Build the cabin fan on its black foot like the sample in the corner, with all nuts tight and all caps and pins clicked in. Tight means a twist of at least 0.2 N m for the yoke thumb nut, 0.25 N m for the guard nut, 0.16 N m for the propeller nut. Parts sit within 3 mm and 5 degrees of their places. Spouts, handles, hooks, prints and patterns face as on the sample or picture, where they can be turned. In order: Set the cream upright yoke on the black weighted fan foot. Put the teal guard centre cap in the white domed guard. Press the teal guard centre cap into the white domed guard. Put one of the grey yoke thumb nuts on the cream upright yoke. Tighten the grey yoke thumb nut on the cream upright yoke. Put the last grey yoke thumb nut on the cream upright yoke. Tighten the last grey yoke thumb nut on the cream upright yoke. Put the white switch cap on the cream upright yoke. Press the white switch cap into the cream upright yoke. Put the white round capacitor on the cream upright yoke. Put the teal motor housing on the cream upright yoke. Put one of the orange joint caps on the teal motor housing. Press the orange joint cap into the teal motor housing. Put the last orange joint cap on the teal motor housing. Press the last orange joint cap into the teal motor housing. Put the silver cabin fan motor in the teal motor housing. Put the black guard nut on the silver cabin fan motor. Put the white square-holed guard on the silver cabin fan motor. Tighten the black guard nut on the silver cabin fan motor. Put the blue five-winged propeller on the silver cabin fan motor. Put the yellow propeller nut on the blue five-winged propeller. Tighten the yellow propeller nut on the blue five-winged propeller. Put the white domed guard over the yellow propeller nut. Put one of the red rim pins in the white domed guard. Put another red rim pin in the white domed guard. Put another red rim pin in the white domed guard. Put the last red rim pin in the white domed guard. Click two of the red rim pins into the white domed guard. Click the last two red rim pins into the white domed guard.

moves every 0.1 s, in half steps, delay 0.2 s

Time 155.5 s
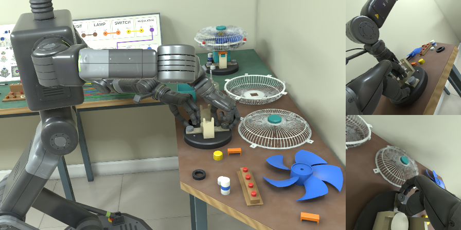C528 R535660529499600500600500495028t515525624i524568625m506568625r490540566l479539559e496577460 L506660533545582466434557550029t514475624i524431625m506431626r490460566l479461560e417648619

R500498500502402501500e484472450
R502498501502422501500
R502496501503446499500 Lt502517501
R502498501502460501500
R500498500500464500500
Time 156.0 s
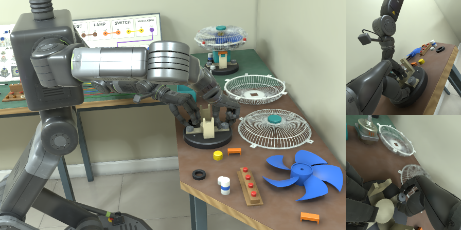C528 R535660529500600500576500566028t515525624i524568625m506568625r490540566l479539560e493571450 L506659533545582466434557550029t514475624i524431625m506431626r490460566l479461560e417648619

R499498502500464500500
R502496501500470500500 Lt502517501
hold
hold
hold
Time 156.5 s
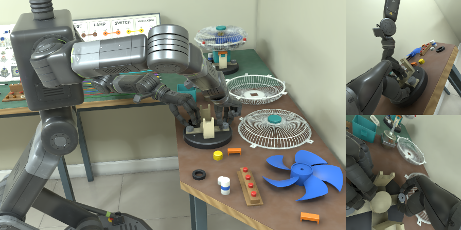C528 R536660529499600500556500583028t515525624i524568625m506568625r490540566l479539560e493565453 L506660533545582466434557550029t514475624i524431625m506431626r490460566l479461560e417648619

Rt500501500i500498500m500499500
Rt500504500i500495500m500496500 Lt503516502
Re499512488
Ri500495500m500496500
R500500500t500503500i500497500m500496500
Rt500499500i500499499m501500500
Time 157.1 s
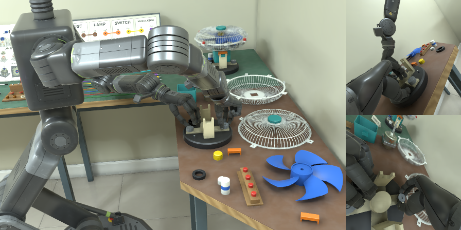C528 R535660529499600500556500583021t515528624i524564626m506565625r490540566l479539560e493566452 L506660533545582466434557550029t515475624i524431625m506431626r490460566l479461560e417648619

Rt501506499i499496499m500498499r500500499l500501499
R498500499t502514496i499493497m500495497r500500497l500500498
Rt502519494i498490497m499491496l501500497
Rr500500497l501500497
Ri498490497r500500497
R498498499500514500500r500500497l500500498e501506494
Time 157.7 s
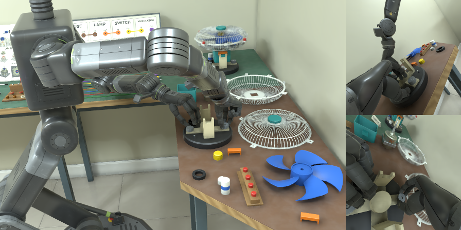C528 R535660529499600500556500583017t515531623i524563625m506563624r490540563l479539557e493566452 L506660533545582466434557550029t515475624i524431625m506431626r490460566l479461560e417648619

R498500499500530500500r500500497l500500498e496526480
R498500499500538500500r500500497l500500498e497548474
R500498500500540500500e495554473
R500498500498544499500r500501498l500501498
R501500498498564499500
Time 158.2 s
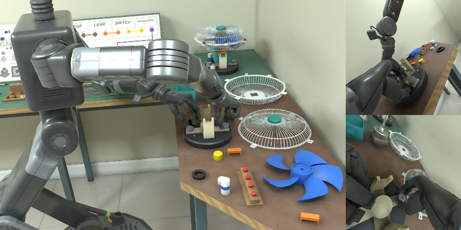C528 R535660529499600500574501567017t514531623i523562625m505563624r491540559l479539553e492574448 L506660533545582466434557550029t515475624i524431625m506431626r490460566l479461560e417649619

R500500500500586500500 Lt502516501
R498498499501600498500r499501499l500501499
R499498497498602499500e519512571
R501500498498602499500
R501498498498602499500r500501499l500501499
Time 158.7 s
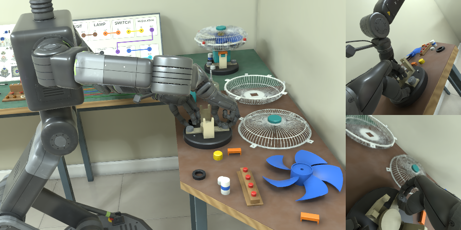C528 R535660529500600501600500499017t514531623i524563625m506563624r490542557l478541551e495582457 L506660533545582466434557550029t515475624i524431625m506431626r490460566l479461560e417648619

R499498497500604500500
R499498497499604502500
R499498497497602501500
R497500496497600501500
R497498496498600499500e494510574
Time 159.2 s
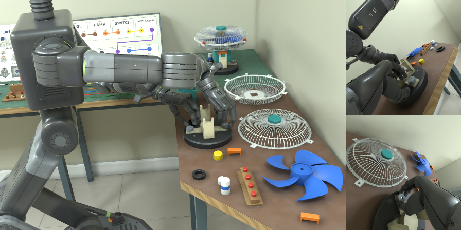C528 R536660529500600501559501419017t514530624i523562625m505562624r490542556l478542551e498588478 L506660533545582466434557550029t515475624i524431625m506431626r490460566l479461560e417648619

R497498496500600500500
R497498496500600500500t502518494m500494498r500501500e489510566
R497498496500602500500
R498498499500602500500
R496498498500596500500
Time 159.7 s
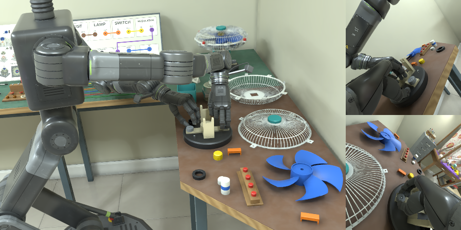C528 R536660529500600500471500404017t515530624i524562625m506562624r490543556l478542550e496592496 L506660533545582466434557550029t515475624i524431625m506431626r490460566l479461560e417648619

R496498498500564500500
R496498498500526500500 Lt501516502
hold
hold
hold
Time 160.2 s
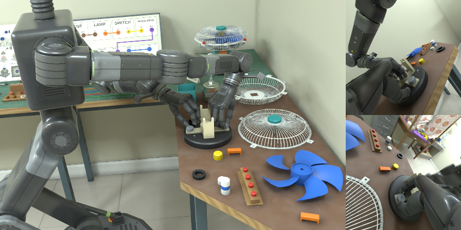C528 R536660529500600500430500429017t515530624i523561625m506561624r490543556l478542550e493595504 L506660533545582466434557550029t515475624i524431625m506431626r490460566l479461560e417648619

R496498498500500500500
hold
hold
hold
R498498499t501512497i499494499m500497499
R498498499501490498500t500503500i500499500m500499500
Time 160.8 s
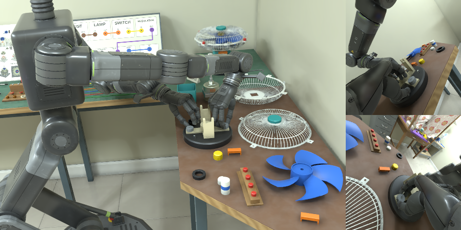C528 R535660529500600499429499429017t515529624i523561625m506561624r490543556l478542550e493595504 L506660533545582466434557550029t515475624i524431625m506431626r490460566l479461560e417648619

R498498499501456498500t500499500i500501500m500501500
R500500500502420501500t500499500i500501500m500502500
R501500498502400501500t499499500i500502500m500502500 Lt501517501
R501498498501396498500t499498500i500502500m500503500
R501498498501396498500
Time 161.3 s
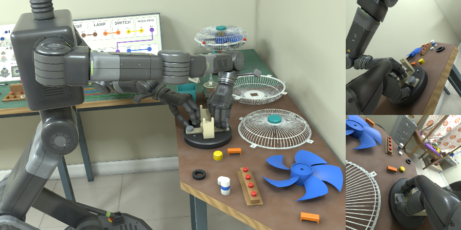C528 R535661529500600500469500405021t515527624i524564626m506563624r490543556l478542550e495592496 L506660533545582466434557550029t515475624i524431625m506431626r490460566l479461560e417648619

R499498497500398500500i500502500m500502500
R499498497500400500500i500502500m500502501r500498503l500499503
R498498499500400500500i500502500m500502501r500497504
R497498501500400500500r500498507l501498506
R498498499500398500500i500501500m501501500l501499503
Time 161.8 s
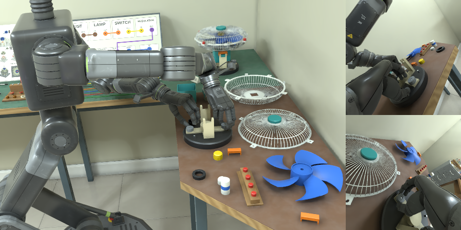C528 R536661529500600500558500418026t515525624i524567626m506567625r490541559l478541553e498583480 L506660533545582466434557550029t515475624i524431625m506431626r490460566l479461560e417648619

R500498500500398500500m501501500r500500504
R500498500502398501500l500500502
R498498499502398501500r500500502
R498498499500400500500r500500502
R500498500500400500500l500500502
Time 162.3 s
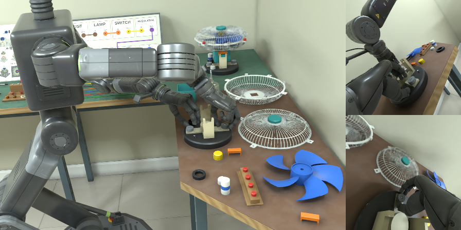C528 R535661529500600500600500498028t515525624i524568626m507568625r490540565l478540557e496577459 L506660533545582466434557550029t514475624i524431625m506431626r490460566l479461560e417648619

R500498500502402501500e486472456
R503496499502426501500
R502496501502450501500
R501496503502464501500
R499500502500466500500
